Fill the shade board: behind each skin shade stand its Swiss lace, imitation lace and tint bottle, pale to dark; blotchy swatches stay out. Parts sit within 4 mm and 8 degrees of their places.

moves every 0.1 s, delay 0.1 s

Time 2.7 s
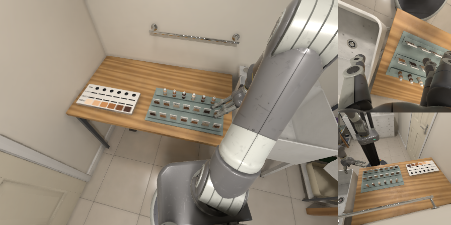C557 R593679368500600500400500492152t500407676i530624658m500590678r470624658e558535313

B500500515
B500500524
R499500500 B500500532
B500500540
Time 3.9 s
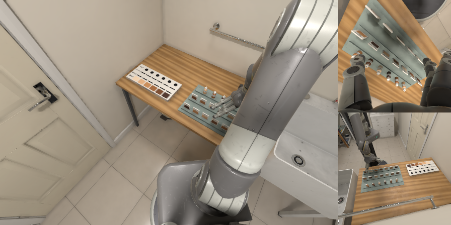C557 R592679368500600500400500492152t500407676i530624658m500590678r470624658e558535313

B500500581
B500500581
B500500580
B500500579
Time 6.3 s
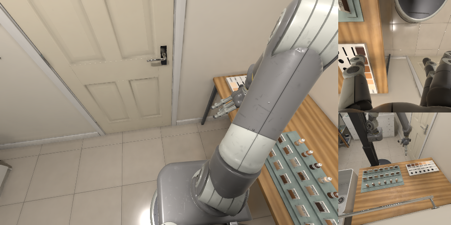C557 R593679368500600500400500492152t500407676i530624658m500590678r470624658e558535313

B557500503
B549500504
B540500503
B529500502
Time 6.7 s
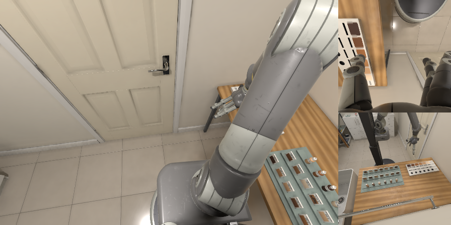C557 R593679368500600500400500492152t500407676i530624658m500590678r470624658e558535312

B516500501
B505500497
B501500489
B502500479
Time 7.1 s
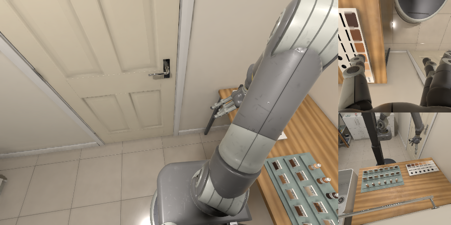C557 R593679369500600500400500492152t500407676i530624658m500590678r470624658e558535313

R501500501 B505500468
R501500500 B507500457
B508500448
B509500441
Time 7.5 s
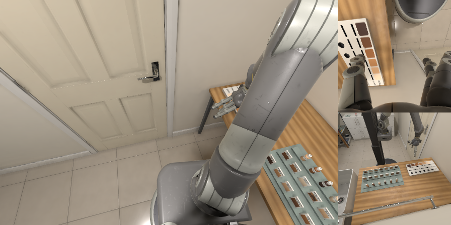C557 R593679368500600500400500492152t500407676i530624658m500590678r470624658e558535313

R501500500 B510499435
B511499429
B512499426
B512499424
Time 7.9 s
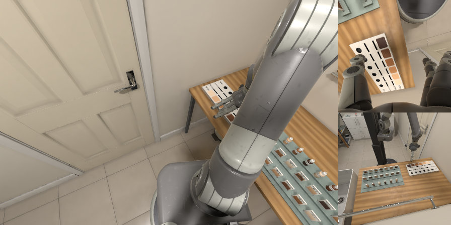C557 R593679368500600500400500492152t500407676i530624658m500590678r470624658e558535313

B512499422
B512499424
B512499426
B512499430
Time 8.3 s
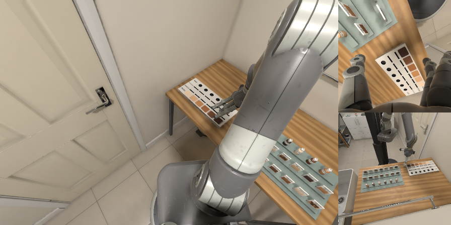C557 R593679368500600500400500492152t500407676i530624658m500590678r470624658e558535313

B511499436
B509500444
B507500452
B506500460
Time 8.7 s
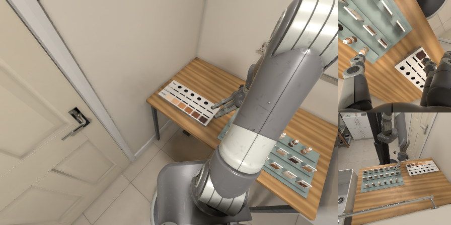C557 R593679368500600500400500492152t500407676i530624658m500590678r470624658e558535313

R499500500 B505500470
B503500481
B501500492
R499500500
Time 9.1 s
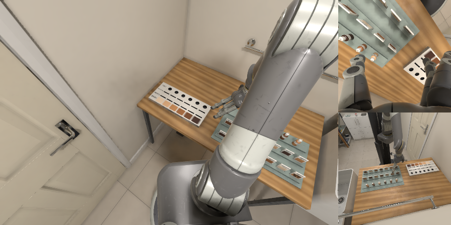C557 R593679368500600500400500492152t500407676i530624658m500590678r470624658e558535313

hold
hold
hold
hold
Re505500497
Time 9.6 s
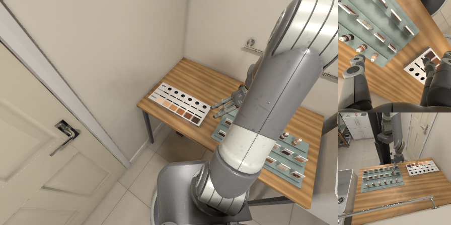C557 R593679368500600500400500492152t500407676i530624658m500590678r470624658e558535313

Re511500494
Re514500492
Re515500492
Re515501492
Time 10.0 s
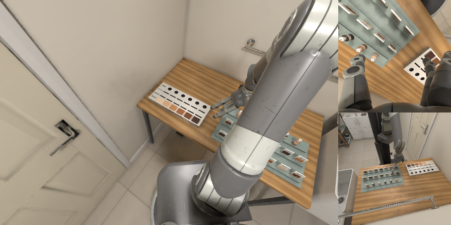C557 R593679368500600500400500492152t500407676i530624658m500590678r470624658e564535310

Re514501492
Re514501492
Re515502492
Re515502492
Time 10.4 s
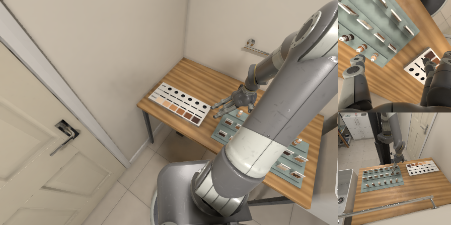C557 R593679368500600500400500492152t500407676i530624658m500590678r470624658e570536306

Re515503492
Re516503492
Re516504492
Re516504491
